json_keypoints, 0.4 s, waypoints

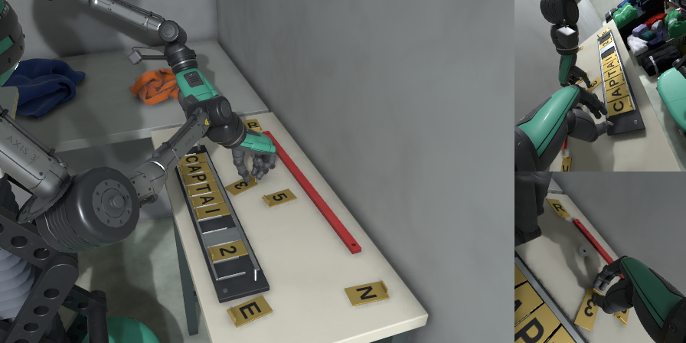R 480 57 18, 2 2 -100, 94 35 2, 11, tips 15 34 124, 23 60 125, 6 59 125, -10 40 66, -22 39 59. L 392 201 63, 0 -2 -100, -26 96 -2, 11, tips 14 -34 124, 23 -60 125, 6 -60 125, -10 -41 66, -21 -39 59. Camera 228 -741 608, 26 78 -57, 95 -32 0
{"right": {"points": [478.3, 55.5, 137.9, 466.1, 52.0, 17.6, 494.8, 62.7, 18.3], "thumb": [15.1, 33.8, 124.2], "index": [23.3, 59.5, 125.1], "middle": [6.4, 59.4, 124.7], "ring": [-9.7, 40.4, 65.6], "little": [-21.6, 38.7, 59.5]}, "left": {"points": [391.2, 204.0, 183.2, 387.8, 216.1, 62.9, 395.8, 186.5, 63.6], "thumb": [14.4, -34.1, 124.1], "index": [23.3, -59.8, 125.3], "middle": [6.1, -59.7, 124.9], "ring": [-10.2, -40.7, 65.9], "little": [-21.2, -39.3, 59.4]}}

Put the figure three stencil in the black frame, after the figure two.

{"right": {"points": [478.4, 55.3, 136.5, 470.9, 53.5, 16.3, 490.3, 60.7, 16.8], "thumb": [15.1, 39.5, 124.3], "index": [23.4, 53.8, 125.2], "middle": [6.4, 55.4, 124.7], "ring": [-9.8, 40.6, 65.2], "little": [-21.4, 38.7, 59.5]}, "left": {"points": [391.6, 204.2, 183.0, 388.1, 216.1, 62.7, 396.1, 186.8, 63.4], "thumb": [14.7, -34.5, 124.1], "index": [23.3, -59.9, 125.3], "middle": [6.1, -59.2, 124.9], "ring": [-10.2, -40.6, 65.2], "little": [-21.7, -39.3, 58.8]}}
